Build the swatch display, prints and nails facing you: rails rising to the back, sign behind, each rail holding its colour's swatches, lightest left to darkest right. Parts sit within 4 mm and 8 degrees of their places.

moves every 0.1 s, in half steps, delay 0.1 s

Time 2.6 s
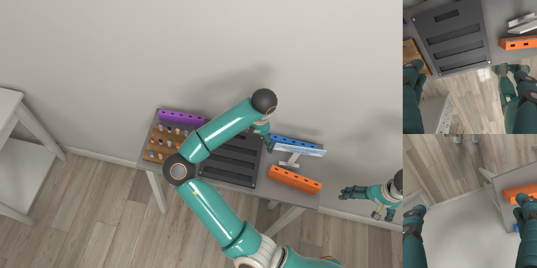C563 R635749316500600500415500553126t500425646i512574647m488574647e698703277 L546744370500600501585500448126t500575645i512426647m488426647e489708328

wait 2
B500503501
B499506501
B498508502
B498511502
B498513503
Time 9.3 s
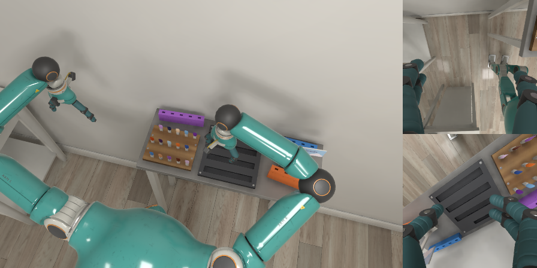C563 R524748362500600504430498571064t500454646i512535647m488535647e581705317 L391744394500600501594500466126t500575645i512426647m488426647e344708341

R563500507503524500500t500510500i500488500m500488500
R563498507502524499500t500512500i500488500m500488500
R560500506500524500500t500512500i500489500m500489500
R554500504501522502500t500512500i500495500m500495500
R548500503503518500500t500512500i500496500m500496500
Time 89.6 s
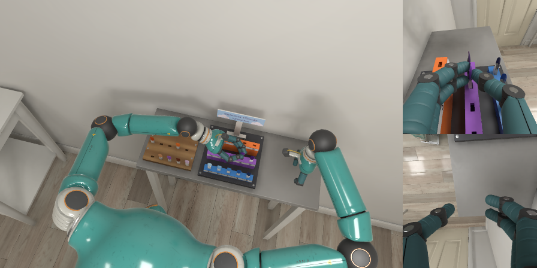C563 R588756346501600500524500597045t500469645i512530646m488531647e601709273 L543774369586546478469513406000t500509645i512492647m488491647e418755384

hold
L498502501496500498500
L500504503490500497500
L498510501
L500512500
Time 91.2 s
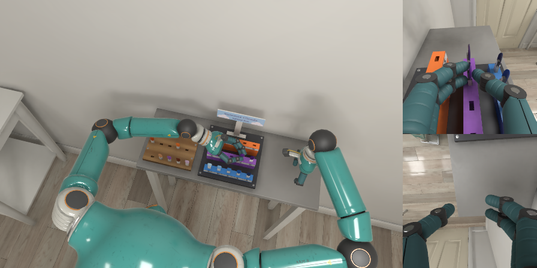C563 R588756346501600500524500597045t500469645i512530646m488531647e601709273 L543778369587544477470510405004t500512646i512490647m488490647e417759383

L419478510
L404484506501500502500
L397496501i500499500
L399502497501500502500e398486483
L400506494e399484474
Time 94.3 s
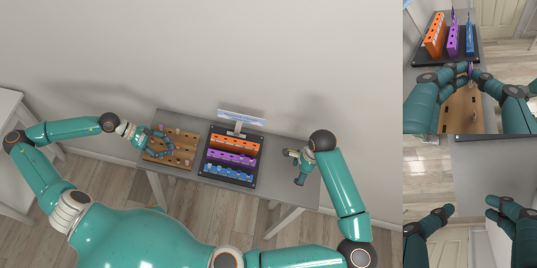C563 R588756346501600500524499597045t500469645i512530646m488531647e601710273 L477769371585548480471512405000t500509645i512492647m488491646e355743363

L602502507502500499500
L605510505502500499500
L604510503
L604510503502500499500
L602510505
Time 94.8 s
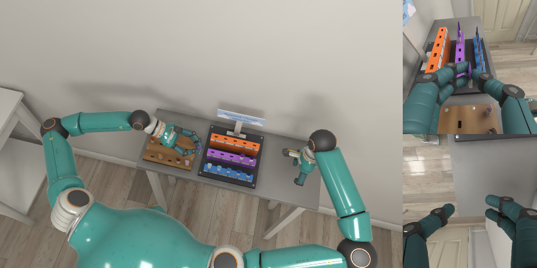C563 R588756346501600500524500597045t500469645i512530646m488531647e601709273 L504769372586547478470512406000t500509645i512492647m488491646e380750379

L598512503502500499500e596510522
L593514499e588508516
L578516496e575510508
L558518493e555512503
L532510496e528506501
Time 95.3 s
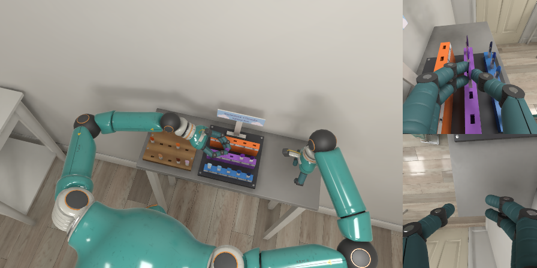C563 R588756346501600500524500597045t500469645i512530646m488531647e601709273 L528772372586547478469513406000t500509645i512492647m488491646e405753384

Le508502501
hold
hold
L499502498498498497500
L499506498496498495500
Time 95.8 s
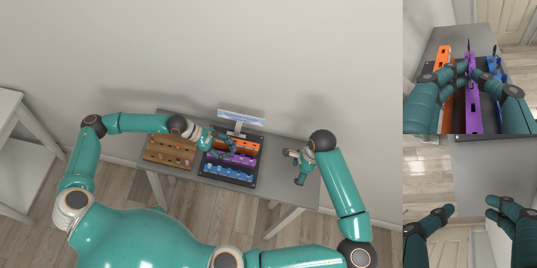C563 R588756346501600500524500597045t500469645i512530646m488531647e601710273 L533774372586547479469513406000t500509645i512492647m488491646e408754385

L497510500
L499512498499500498500
hold
hold
L500500500
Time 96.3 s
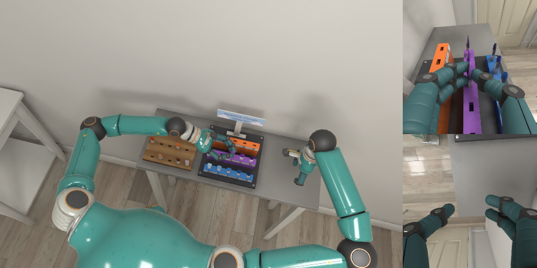C563 R588756346501600500524500597045t500469645i512530646m488531647e601710273 L533776371587544479471512405000t500509645i512492647m488491646e407757384

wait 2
L500506500
L500512500t500494497i500506497m500505498
L500512500t500498499i500502499m500502499
Lt500501500i500499500m500499500
L500502500t500502500i500498500m500498500
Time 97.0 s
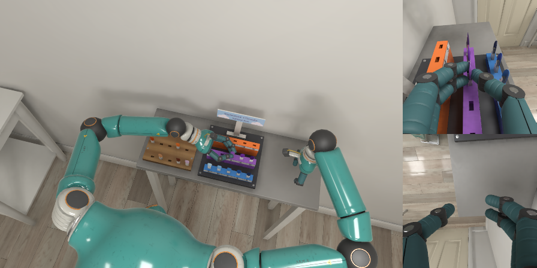C563 R588756346501600500524500597045t500469645i512530646m488531647e601710273 L533778371587544479471512405001t500510645i512491647m488491646e407758384

L496500501t500503500i500497500m500496500
L473490508t500504500i500496500m500495500
L447478516t500504500i500495500m500496500
L425478527t500503500
L414484536i500498500
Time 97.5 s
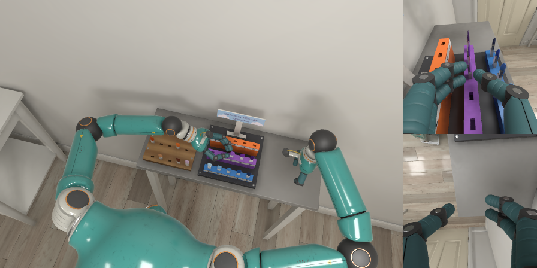C563 R588756346500600500524500597045t500469645i512530646m488531647e601710273 L528776373587544479471512405011t500514646i512487647m488486646e402756383

L411494541
L411500546500500503500
L413506547
L414506549e435494474
L414506549
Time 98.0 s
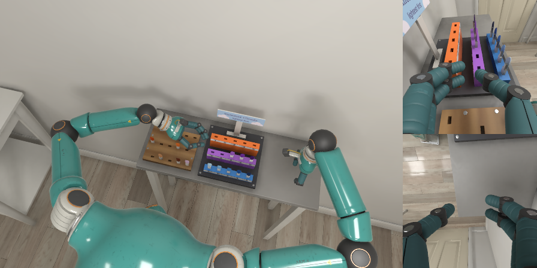C563 R588756346500600500524500597045t500469645i512530646m488531647e601710273 L504774384587545479471512405013t500516646i512485647m488485647e381755378

L414504549501500502500
L414506549
L414508549500500503500
L416514545
L422522540
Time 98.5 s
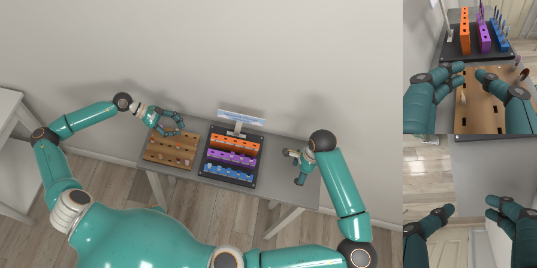C563 R588756346501600500524499597045t500469645i512530646m488531647e601710273 L481776397586547480471512405013t500516646i512485647m488485647e366754370

L436534532501500502500
L449540522e482504483
L460542513
L471540508
L485528504
